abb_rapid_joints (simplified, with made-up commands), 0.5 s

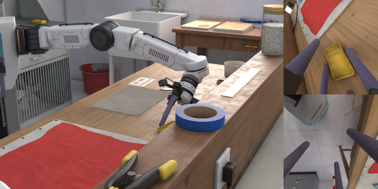R joints 124 22 76 114 91 93 -122, 433 33 104, 0 0 -100, 0 100 0, 116. L joints 109 44 -20 31 88 -103 73, 704 648 31, 49 -59 -64, -87 -31 -38, 83. Torso joints 586. Camera 1926 205 590, -91 25 -33, 27 96 -1
T_ROB_R: MoveAbsJ [123.8,21.9,76.2,114.2,90.9,93.2,-122.5], v10, fine, tool0;
T_ROB_R: g_MoveTo 116.0;
T_ROB_L: MoveAbsJ [108.7,43.7,-19.7,31.0,88.3,-103.1,72.9], v10, fine, tool0;
T_ROB_L: g_MoveTo 83.0;
Set_torso [585.7];

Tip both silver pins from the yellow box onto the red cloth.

T_ROB_R: MoveAbsJ [123.8,21.9,76.2,114.1,90.9,93.2,-122.5], v10, fine, tool0;
T_ROB_L: MoveAbsJ [110.0,42.2,-24.2,33.6,92.2,-103.5,71.5], v40, fine, tool0;
